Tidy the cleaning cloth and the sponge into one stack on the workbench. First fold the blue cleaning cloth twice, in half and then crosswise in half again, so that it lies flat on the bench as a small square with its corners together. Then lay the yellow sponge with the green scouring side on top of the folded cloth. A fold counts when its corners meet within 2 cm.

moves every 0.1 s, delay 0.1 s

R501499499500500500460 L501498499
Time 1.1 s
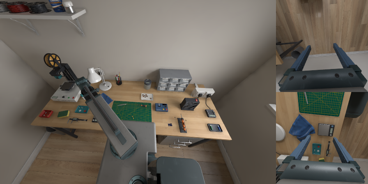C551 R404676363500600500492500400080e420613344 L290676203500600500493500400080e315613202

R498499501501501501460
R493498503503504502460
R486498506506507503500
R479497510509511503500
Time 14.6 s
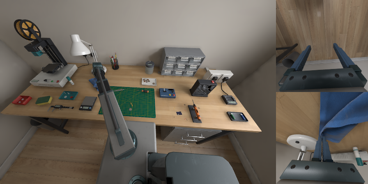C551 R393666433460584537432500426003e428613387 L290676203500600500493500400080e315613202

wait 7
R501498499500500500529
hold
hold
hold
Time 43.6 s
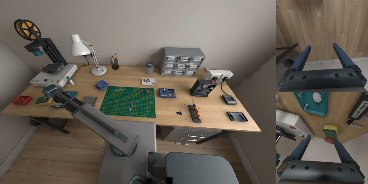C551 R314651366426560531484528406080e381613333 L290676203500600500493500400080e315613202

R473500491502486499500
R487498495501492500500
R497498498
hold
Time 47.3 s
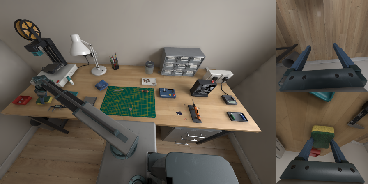C551 R299667362451586488523500403053e350613356 L290676203500600500493500400080e315613202

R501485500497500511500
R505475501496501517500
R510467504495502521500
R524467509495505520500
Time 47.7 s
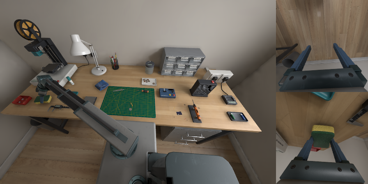C551 R300660363435575485522500402059e363613357 L290676203500600500493500400080e315613202

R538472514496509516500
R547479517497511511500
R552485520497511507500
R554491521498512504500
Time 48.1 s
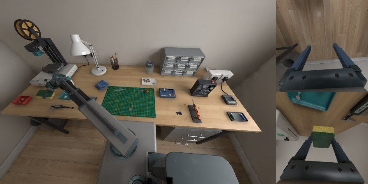C551 R317650369420559491509498400064e388613358 L290676203500600500493500400080e315613202

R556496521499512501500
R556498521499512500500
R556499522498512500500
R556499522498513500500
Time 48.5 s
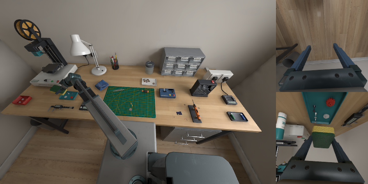C551 R338649377418557503494496400062e406613356 L290676203500600500493500400080e315613202

R556499522499513500500
R556499521499512500500
R556499521499512500500
R556499521499513500500
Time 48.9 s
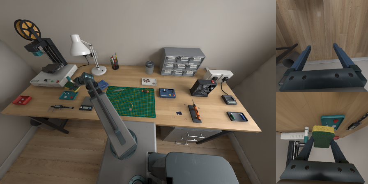C551 R365649388420557518473493404053e431613355 L290676203500600500493500400080e315613202

R556499521499513500500
R555499521498512500500
R555499521498512500500
R556499521499512501500
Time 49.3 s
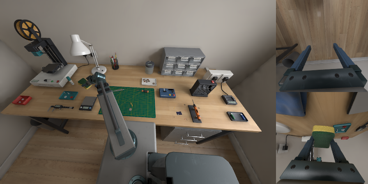C551 R389649397424557531456490411053e448613354 L290676203500600500493500400080e315613202

R555500521499513500500
R547505518499512497500
R537511514499510492500
R522519508498508487500
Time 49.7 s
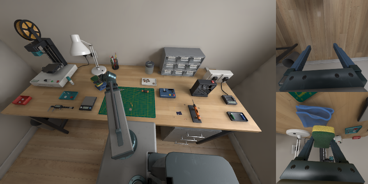C551 R411651405432560543440490420053e460613354 L289676203500600500493500400080e315613202

R509524503496505483500
R502523500495503484500
R501518500494501488500
R501512499495500492500
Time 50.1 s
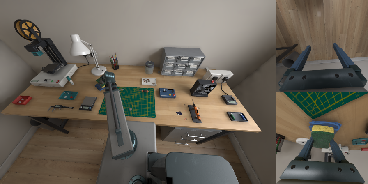C551 R415659406448574544434499425053e455613355 L290676203500600500493500400080e315613202

R500507499496500495500
R500503499
hold
R501499499
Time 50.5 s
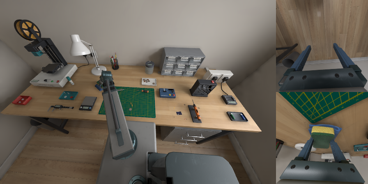C551 R415663406455580539434500425053e451613359 L290676203500600500493500400080e315613202

hold
R501499499500500500527
hold
hold
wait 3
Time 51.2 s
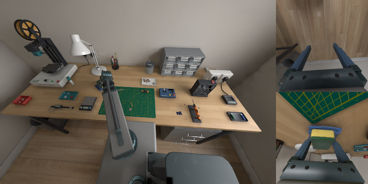C551 R415664406455580539434500425079e451613358 L290676203500600500493500400080e315613202

hold
R501495500501500503500
R501490500503500506500
R501483499506499510500
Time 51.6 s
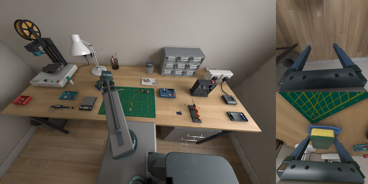C551 R415663406453579540434499425080e453613357 L290676203500600500493500400080e315613202

R501477499508499513500
R504474501508499514500
R510473502507499514500
R521476505506498512500
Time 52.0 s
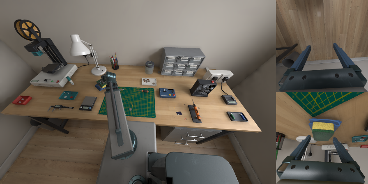C551 R415655407441566546435496424080e459613354 L290676203500600500493500400080e315613202

R531479508504498510500
R537482510503499509500
R537484510502499508500
R530488508501498506500
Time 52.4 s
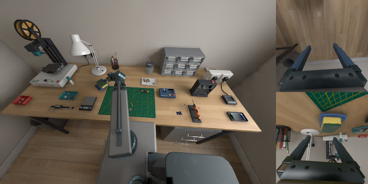C551 R429645410429551549439490422080e477613355 L289676203500600500493500400080e315613202

R520491505501499504500
R510495502500500502500
R503497500500500501500
hold
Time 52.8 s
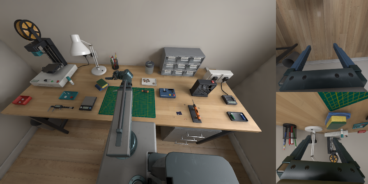C551 R437643412426547548440487421080e482613357 L289676203500600500493500400080e315613202

hold
R501499499
hold
R501499499
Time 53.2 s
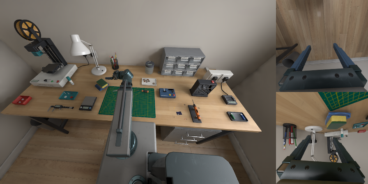C551 R437643412426547548440487421080e482613357 L289676203500600500493500400080e315613202

hold
hold
hold
hold
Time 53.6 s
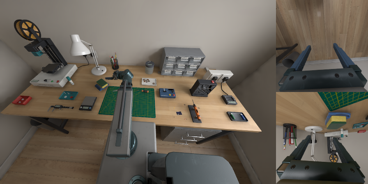C551 R437643412426547548440487421080e482613357 L289676203500600500493500400080e315613202

done
